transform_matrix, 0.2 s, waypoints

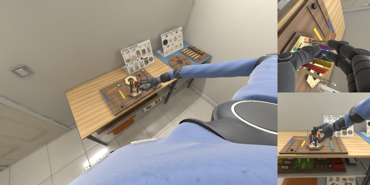R 642 -230 175, 28 80 -52, 34 43 84, 13, tips 0 -19 177, 15 17 178, -15 17 178. Base. Head -20 55. Camera 122 -34 895, 54 -19 -82, -34 -94 0
matrix: -0.899 0.335 0.282 0.642 0.412 0.430 0.803 -0.230 0.148 0.839 -0.524 0.175; gripper: 0.013; thumb: 0.000 -0.019 0.177; index: 0.015 0.017 0.178; middle: -0.015 0.017 0.178
base: 0.000 0.000 0.000
head: -0.346 0.962

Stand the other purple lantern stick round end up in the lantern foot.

matrix: -0.985 0.087 0.147 0.648 0.167 0.663 0.729 -0.227 -0.034 0.743 -0.668 0.184; gripper: 0.014
head: -0.344 0.961
